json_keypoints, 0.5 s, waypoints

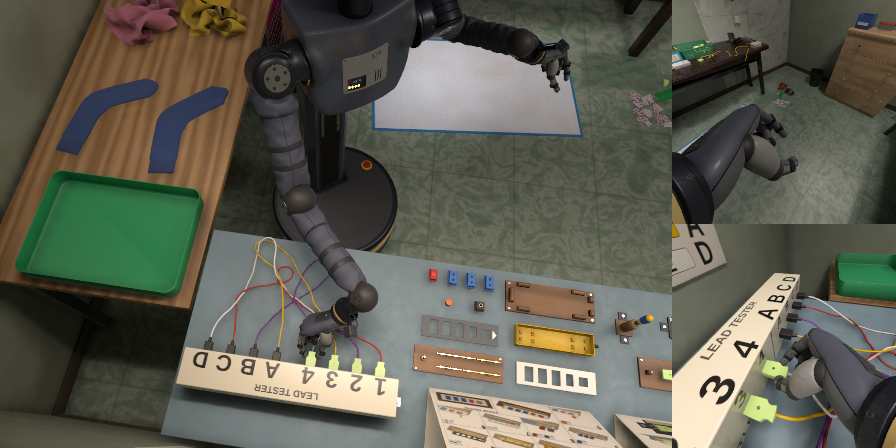R 627 -396 60, 49 -36 -79, -58 -81 0, 9, tips 12 31 124, 15 65 126, 7 45 63, -10 43 56, -22 42 51. L 286 558 247, 57 25 -78, 40 -92 0, 21, tips 15 -22 124, 16 -73 126, 7 -43 74, -10 -41 66, -22 -39 60. Base. Camera 824 -459 1383, -35 20 -92, 45 89 2
{"right": {"points": [567.4, -353.2, 154.9, 635.2, -384.4, 59.9, 618.3, -407.9, 59.9], "thumb": [12.5, 31.2, 123.8], "index": [14.8, 64.9, 126.4], "middle": [6.8, 45.4, 63.2], "ring": [-9.9, 43.4, 56.0], "little": [-21.9, 41.9, 51.0]}, "left": {"points": [218.2, 528.3, 340.5, 294.7, 539.4, 246.4, 278.3, 577.0, 246.6], "thumb": [15.3, -21.8, 124.0], "index": [15.6, -72.5, 125.6], "middle": [6.5, -43.1, 73.9], "ring": [-9.8, -40.7, 65.7], "little": [-21.6, -39.2, 59.5]}, "base": [0.0, 0.0, 0.000]}

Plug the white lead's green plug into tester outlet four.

{"right": {"points": [532.5, -339.6, 231.9, 606.6, -358.3, 137.0, 585.5, -394.6, 137.0], "thumb": [14.7, 20.4, 123.8], "index": [15.2, 73.2, 125.3], "middle": [5.8, 43.8, 73.1], "ring": [-9.8, 39.4, 63.4], "little": [-21.1, 38.8, 57.5]}, "left": {"points": [218.4, 528.3, 340.5, 294.9, 539.1, 246.5, 278.4, 577.3, 246.6], "thumb": [15.6, -22.1, 124.8], "index": [15.5, -72.4, 125.6], "middle": [6.5, -43.1, 74.0], "ring": [-9.8, -40.7, 65.8], "little": [-21.4, -39.3, 59.6]}, "base": [-0.1, 0.0, 0.000]}
